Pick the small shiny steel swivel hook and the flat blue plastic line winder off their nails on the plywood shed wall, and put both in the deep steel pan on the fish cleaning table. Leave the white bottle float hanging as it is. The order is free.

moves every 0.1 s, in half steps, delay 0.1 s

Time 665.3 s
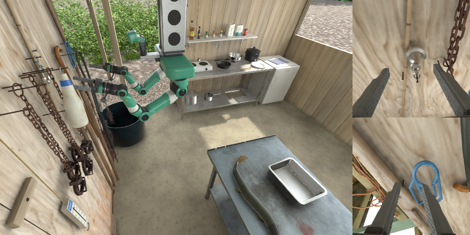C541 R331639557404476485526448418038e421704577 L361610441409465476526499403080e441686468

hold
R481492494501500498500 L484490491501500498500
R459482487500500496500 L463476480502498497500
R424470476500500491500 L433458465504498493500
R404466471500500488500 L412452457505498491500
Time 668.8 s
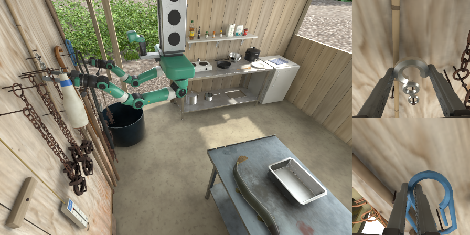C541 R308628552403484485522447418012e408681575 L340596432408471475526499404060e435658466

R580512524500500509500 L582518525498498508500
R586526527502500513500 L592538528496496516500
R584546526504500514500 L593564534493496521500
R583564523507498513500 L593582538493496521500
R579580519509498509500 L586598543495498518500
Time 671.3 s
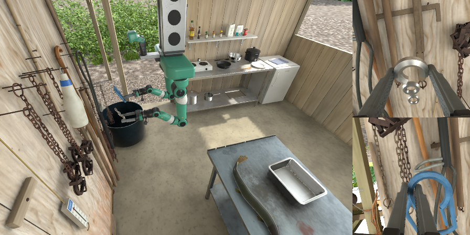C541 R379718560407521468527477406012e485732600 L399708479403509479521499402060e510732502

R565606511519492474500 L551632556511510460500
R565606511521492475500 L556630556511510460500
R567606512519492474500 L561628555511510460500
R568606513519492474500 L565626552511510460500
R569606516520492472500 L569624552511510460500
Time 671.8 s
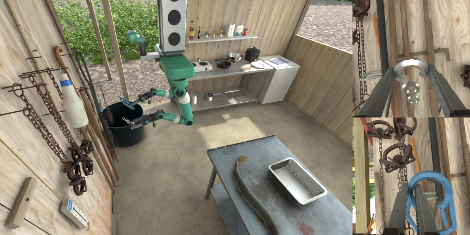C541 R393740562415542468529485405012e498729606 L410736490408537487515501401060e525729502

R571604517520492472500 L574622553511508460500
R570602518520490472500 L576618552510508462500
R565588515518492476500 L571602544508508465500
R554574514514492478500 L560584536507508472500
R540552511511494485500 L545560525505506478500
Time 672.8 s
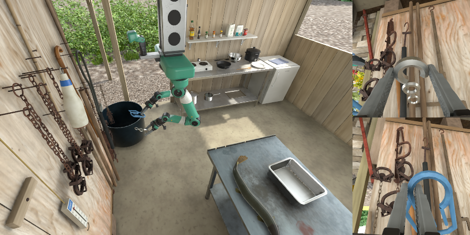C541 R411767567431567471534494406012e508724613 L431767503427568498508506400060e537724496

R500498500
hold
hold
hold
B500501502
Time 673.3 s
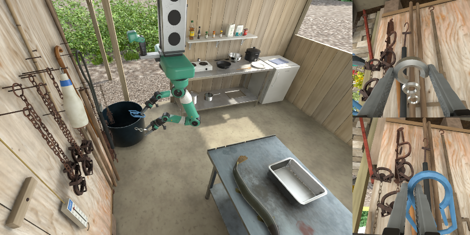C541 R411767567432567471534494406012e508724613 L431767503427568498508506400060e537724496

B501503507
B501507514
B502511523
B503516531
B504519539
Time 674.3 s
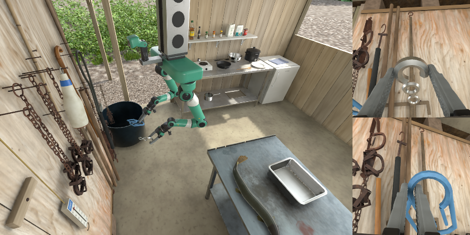C541 R412767534440567457554494416012e497724601 L445767476429568482529506405060e548724492

B505538577
B506540581
B506542585
B506544588
B506545590
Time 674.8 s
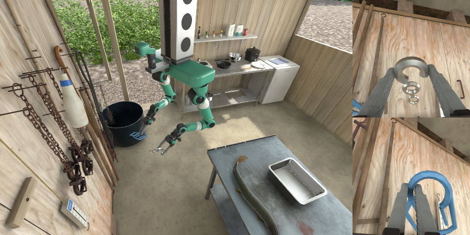C541 R423767493454567442575494434012e486724582 L470767447436568463554506416060e565724491

B506545591
B506545592
B506545592
L500500500 B506545591
B506544589
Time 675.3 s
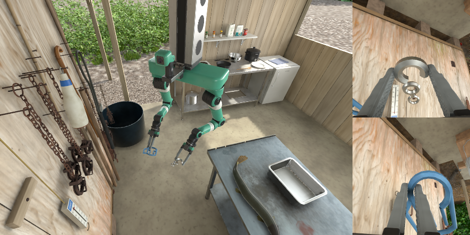C541 R448767453474567430592494460012e480724557 L508767424451568445578506437060e584724495

B506543586
B506541583
B505540580
B505537576
B505535570
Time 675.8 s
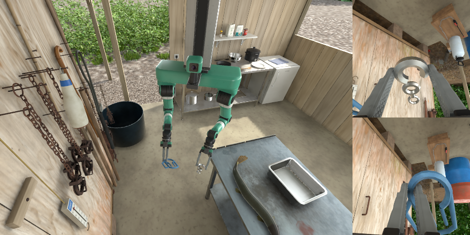C541 R481767425495567426599494488012e483724533 L547767414469568434592506462060e599724504

B505531564
B505529558
B504525551
B504522544
B503518536
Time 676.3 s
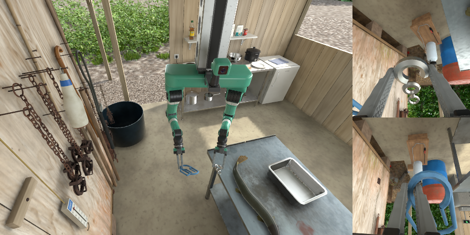C541 R509767411511567426599494509012e489724517 L576767414483568429598506482060e609724513

B503514528
B502509520
B501505512
B501502506
B503501506
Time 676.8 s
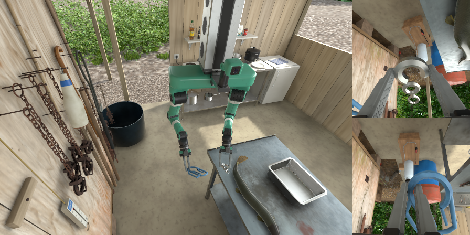C541 R520767407516567428598494517012e492724510 L587767415488568428599506490060e612724518

B506500512
B510500521
B514499529
B519500537
B522500545
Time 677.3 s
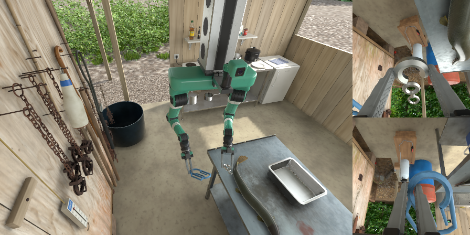C541 R525767401521567429597494523012e491724504 L591767413493568427600506496060e611724517

B526501552
B529500558
B532500564
B534501570
B537501576
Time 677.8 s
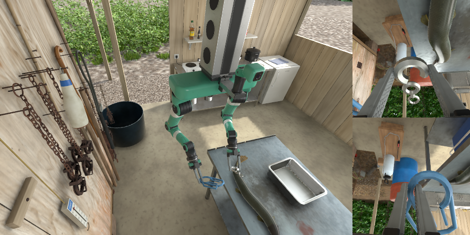C541 R543767384534567434591494541012e490724479 L605767408507568427599506515060e605724514

B539502580
B541501584
B542502587
B544502589
B545502591
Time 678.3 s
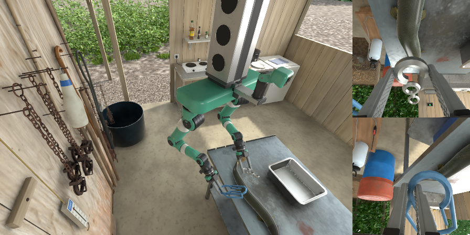C541 R578767364553567448574494568012e499724435 L630767407530568433589506545060e596724507

B545502592
B545502592
B545502592
B544502591
B543502589
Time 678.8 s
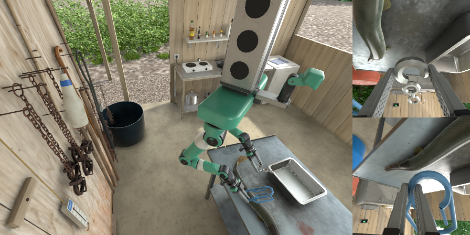C541 R614767356566567465552494586012e515724406 L651767412547568444573506569060e591724500

B542502586
B541501582
B539501578
B536501574
B533501569
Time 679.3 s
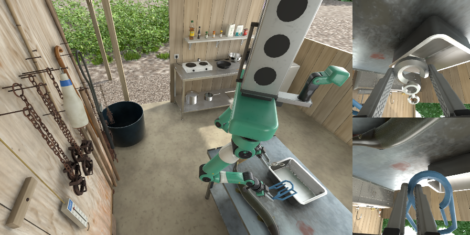C541 R651767359573567485525494597012e543724378 L671767423561568460550506586060e588724490

B531501563
B528500556
B524500550
B520500542
B517500535
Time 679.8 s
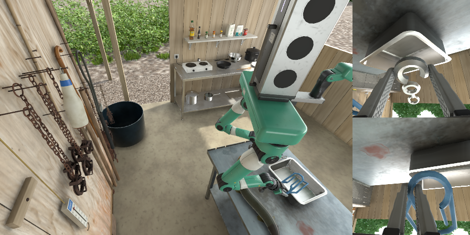C541 R675767368574567500505494600012e567724364 L682767434568568473532506595060e588724483

B514500527
B510500519
B505500511
hold
hold
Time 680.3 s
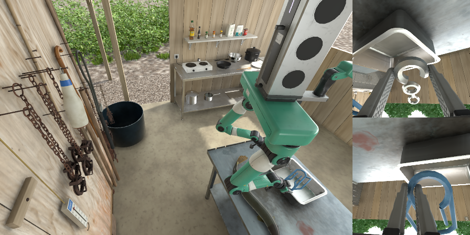C541 R684767372574567506498494600012e578724359 L686767439570568478525506597060e588724480

hold
hold
R519502506 L517502491
R543506513501500503500 L537504479498500499500
R578514525503500502500 L566512464496498500500
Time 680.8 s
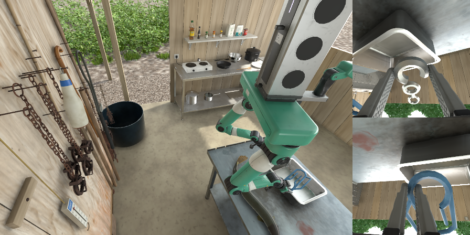C541 R686768373574567506498494600012e580725359 L687768438570568478525506597060e590725479

R602524532 L586518452494498499500
R612538537505502503500 L595530445495496502500
R613550536505502507500 L595540445495496504500
R601568533503504515500 L587556450499496511500
R587586528501504523500 L580570455500494516500
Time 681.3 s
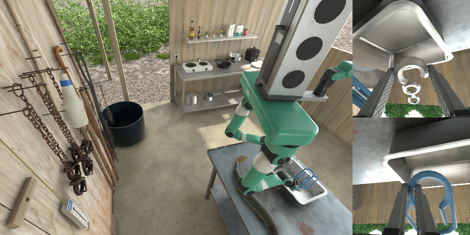C541 R706775379572569506499492600012e599731362 L704773428570568478522509597060e605731471

R565604523499504531500 L566588464505494524500
R548616517500504537500 L551600471507492529500
R526620510497504542500 L534608480510492535500
R513616505496506544500 L518610487511490538500
R502602501495506545500 L507604495513492539500
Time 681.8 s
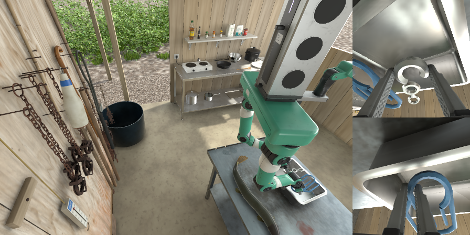C541 R718797382554584504504493600012e624731367 L716793421557581484515508598060e626732460

R494586499493506544500 L500594500514492537500
R489562499494504540500 L496574503512494532500
R489544499495502534500 L494554503510494526500
R491528500497502526500 L494538503509496521500
R494520499498502520500 L495528502506496517500
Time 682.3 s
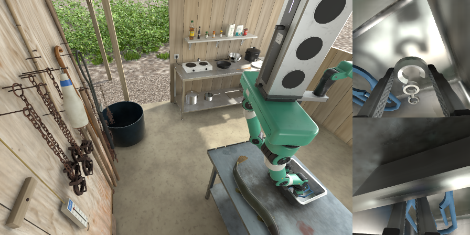C541 R717812382528596499509499600012e646724372 L716810421537593495509502600060e644726450

R497512498 L497522501
R497508498498500508500 L497516501501498507500
R498504499500500504500
R500502500
hold
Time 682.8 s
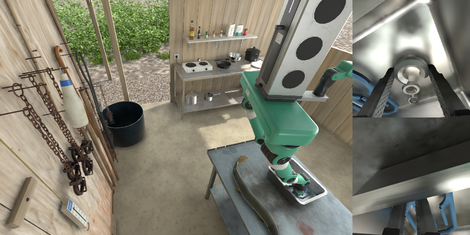C541 R716815382520598498510500600012e655718374 L715814421530595497507500600060e651722447

L500500500
hold
hold
hold
R500500500500500500516 L500500500502500501512
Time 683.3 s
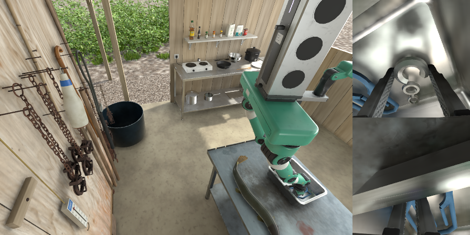C541 R716815382520598498510500600012e656717374 L715814421530595497507501600060e652722447

hold
hold
hold
hold
hold
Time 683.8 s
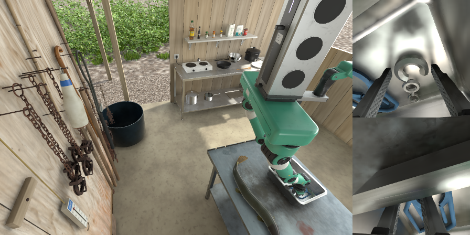C541 R716815382520598498510500600028e656717374 L715814421530595498507500600072e652722446

R502498501499500497500 L501494498499500497500
R502494501499500493500 L503484499497502494500
R503484502502498485500 L503472499495502488500
R504474500504498477500 L503462499492504482500
R508458502507496467500 L504448497490506474500
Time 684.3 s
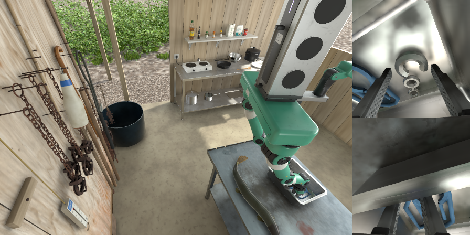C541 R717813382525597498509499600028e653720373 L716811421533594496508501600072e649724448

R509438500507496458500 L504430497487508465500
R504416500507494454500 L500410500487508461500
R499392497507494451500 L494394503486508460500
R487376495505494450500 L483384509487510461500
R471366491504494452500 L471382518489510462500
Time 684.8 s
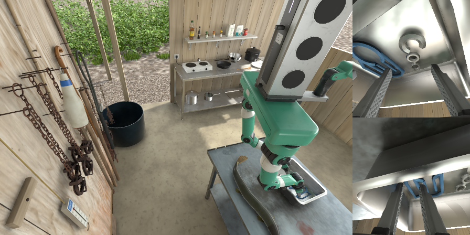C541 R717798382552585504505493600028e630730369 L716795421554583485515508599072e632731457

R458378486502496460522 L462394522491508467500
R451402484501496469500 L459416525493506476500
R459436487 L467444518495504484500
R477468492501498489500 L480472512
R491488495500500496500
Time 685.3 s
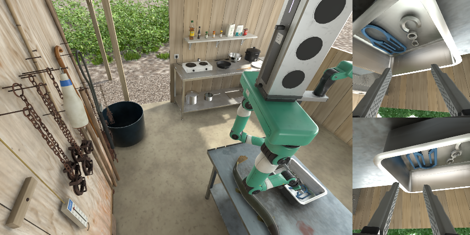C541 R709777380570571507500491600049e607732364 L708776425568570478521510597072e614732467

hold
R500500500
hold
hold
hold
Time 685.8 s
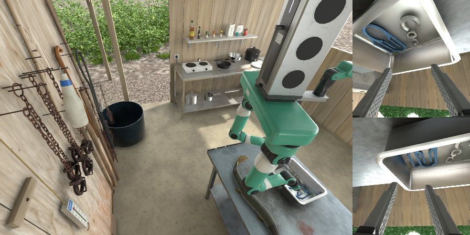C541 R709776380571570507500491600050e605732363 L708776426568569477522510597072e612732468

hold
hold
hold
hold
hold
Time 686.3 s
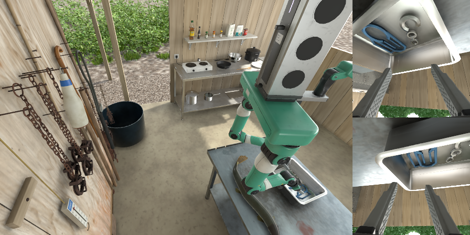C541 R709776380571570507500491600050e605732363 L708776426568569477522510597072e612732468

hold
hold
hold
hold
hold
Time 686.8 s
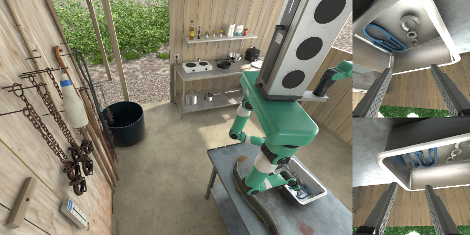C541 R709776380571570507500491600050e605732363 L708776426568569477522510597072e612732468

hold
hold
hold
hold
hold
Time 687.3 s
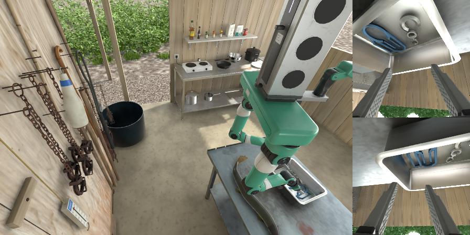C541 R709776380571570507500491600050e605732363 L708776426568569477522510597072e612732468

done
